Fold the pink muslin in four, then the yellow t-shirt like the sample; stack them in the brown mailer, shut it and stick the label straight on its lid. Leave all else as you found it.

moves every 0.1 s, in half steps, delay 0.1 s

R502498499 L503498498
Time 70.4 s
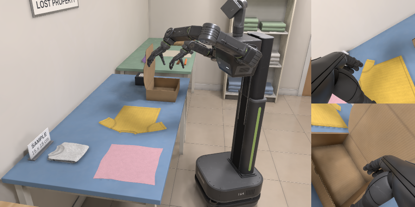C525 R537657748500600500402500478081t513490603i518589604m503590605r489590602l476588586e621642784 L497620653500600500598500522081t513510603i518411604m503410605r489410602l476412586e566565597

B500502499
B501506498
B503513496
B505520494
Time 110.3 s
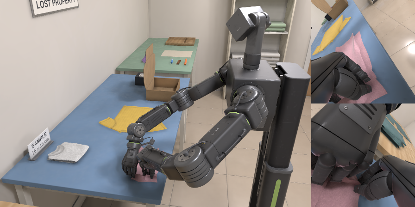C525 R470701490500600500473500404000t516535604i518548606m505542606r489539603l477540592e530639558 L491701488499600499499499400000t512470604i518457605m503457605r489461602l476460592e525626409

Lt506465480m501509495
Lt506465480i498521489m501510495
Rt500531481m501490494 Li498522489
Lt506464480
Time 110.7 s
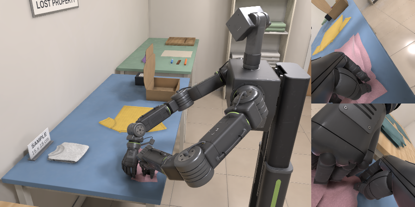C525 R470701490500600500473500404000t518537603i519549607m503540605r489539603l477540591e530639558 L491701488499600499499499400000t512469604i518457606m501457604r489461602l476460592e525626409

hold
hold
R503498505500500500500 L504494502499500498500m503510495
R504490507498500501500m500499500 L503486505
R504478511494500501500e493490532 L503474510496500498500t506464479
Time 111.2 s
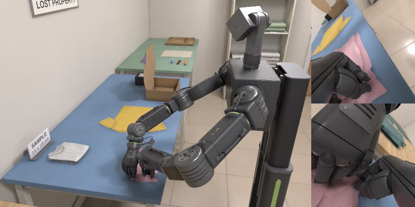C525 R470701490500600500473500404000t519539603i519550607m504531600r489539603l477540591e530639559 L491701488499600499499499400000t512469604i518456606m501457605r489461602l476460592e525626409

R505466516492500502500i497474488e492486542 L504466514495500499500i497523488
R505460520492500502500 L506460518493500500500
R506460522492500502500 L507460519493500500500
R505462525490500503500 L505462520493500500500
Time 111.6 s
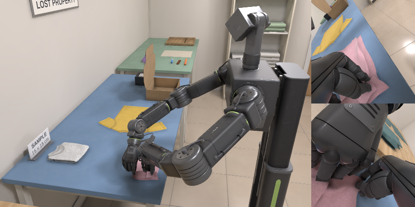C525 R470696492499600496473496404000t517541602i518551607m504531600r489539603l477540591e529638566 L491696490500600497499497400000t512468604i518457606m501457605r489461602l476460592e524623409

R504462526489500502500 L504464523493500500500
R505464527489500502500 L505466525491500501500
R506466529489500502500 L504466526491500501500m503510495
R505472527490500503500 L504472523493500500500
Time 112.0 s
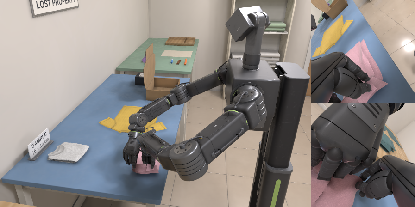C525 R471690496497599490474490404000t517541602i518551607m504531600r489539603l477540591e530637573 L492689494500600492499492400000t512468604i518457606m501457605r489461602l476460592e521621411

R504478523492500502500 L505478520495500499500
R504486514 L504488514496500500500
hold
hold
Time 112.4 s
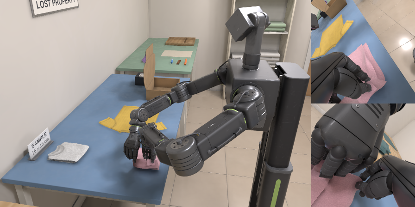C525 R471686500496599486474485405000t517541602i518551607m504531600r489539603l477540591e531638579 L492685497501599488499488401000t512468604i518457606m501458605r489461602l476460592e519619414

R501498502
hold
L503498501
hold
R502492508498500501500 L504492507
R504486514494500501500 L505488513496498500500
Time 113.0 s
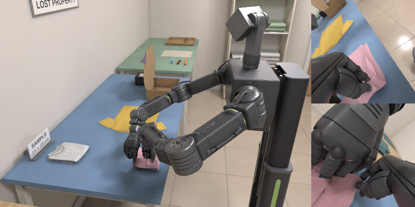C525 R471686500496599485474485405000t517541602i518551607m504531600r489539603l477540591e531638579 L492685497500599488499488401000t512468604i518457606m501458605r489461602l476460592e518619414

R504480523492500502500 L506480522493498500500
R505476532488500503500 L506476529491500501500
R505472539486500504500 L506474538488500500500
R506472545481500504500 L507474543487500501500
